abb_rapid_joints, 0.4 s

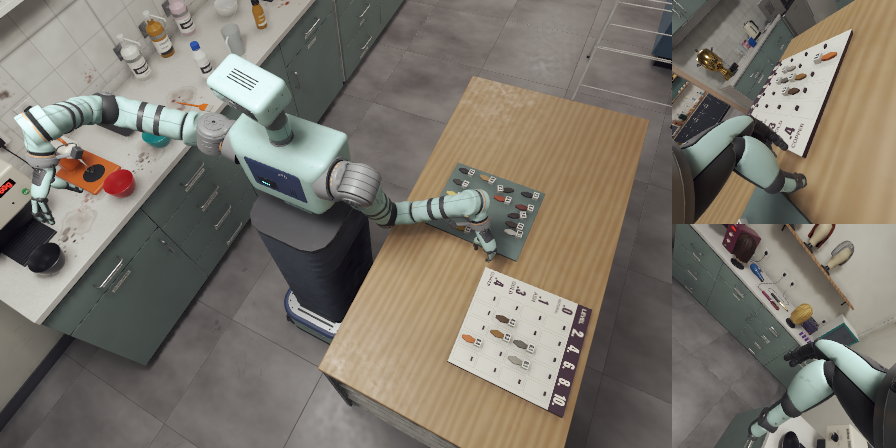R joints 101 88 -55 95 133 -115 71, 440 -345 1429, 0 0 -100, 100 0 0, 81, tips 13 -10 103, 18 89 104, 3 90 105. L joints -17 1 110 114 79 -113 0, -117 592 953, 0 -2 -100, -47 -88 2, 24, tips 12 -14 105, 13 -65 106, 5 -36 62. Torso joints 374. Base. Camera 553 592 2213, -39 -33 -86, -48 87 -12
T_ROB_R: MoveAbsJ [100.8,88.5,-54.6,95.1,132.7,-115.1,70.8], vmax, fine, tool0;
T_ROB_R: g_MoveTo 80.6;
T_ROB_R: Set_thumb [12.6,-10.3,103.3];
T_ROB_R: Set_index [17.8,89.0,104.3];
T_ROB_R: Set_middle [3.4,89.6,105.3];
T_ROB_L: MoveAbsJ [-16.9,0.8,109.7,113.6,79.4,-112.5,-0.2], vmax, fine, tool0;
T_ROB_L: g_MoveTo 24.1;
T_ROB_L: Set_thumb [12.2,-13.7,104.8];
T_ROB_L: Set_index [12.6,-64.6,105.6];
T_ROB_L: Set_middle [4.8,-36.2,61.8];
Set_torso [374.5];
Set_base [0.0,0.0,0.0];

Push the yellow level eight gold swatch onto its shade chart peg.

T_ROB_R: MoveAbsJ [100.7,88.6,-54.5,95.2,132.6,-114.9,70.8], vmax, fine, tool0;
T_ROB_L: MoveAbsJ [-5.5,-1.4,133.4,118.2,69.5,-117.2,1.6], vmax, fine, tool0;
T_ROB_L: g_MoveTo 24.7;
T_ROB_L: Set_thumb [12.3,-13.6,104.9];
T_ROB_L: Set_index [12.6,-64.4,105.6];
T_ROB_L: Set_middle [4.8,-36.3,62.0];
